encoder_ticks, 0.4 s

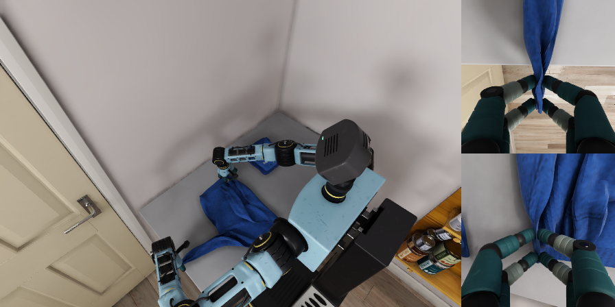R joints 67 -11 -82 29 58 -86 -49, 555 -40 38, -1 -24 -97, -2 97 -24, 0, tips 18 -10 129, 19 6 127, -19 7 129, -19 -8 128. L joints 32 87 -60 106 79 -64 20, 370 443 52, 0 0 -100, -100 0 0, 1, tips 18 11 129, 19 -7 128, -19 -8 129, -19 8 129. Torso joints 746. Base. Camera -25 480 1146, 48 -44 -76, -69 -72 -2
2812,1926,1115,2375,2705,1073,1491,0,18,-10,129,19,6,127,-19,7,129,-19,-8,128,2412,3042,1370,3253,2949,1320,2280,1,18,11,129,19,-7,128,-19,-8,129,-19,8,129,746,0,0,2048

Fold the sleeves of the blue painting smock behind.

2820,1853,1107,2258,2697,1087,1460,0,18,5,121,19,-16,114,-19,-18,112,-19,17,113,2413,3042,1371,3254,2949,1319,2282,0,18,-7,120,19,18,113,-19,17,113,-19,-17,113,746,0,0,2048
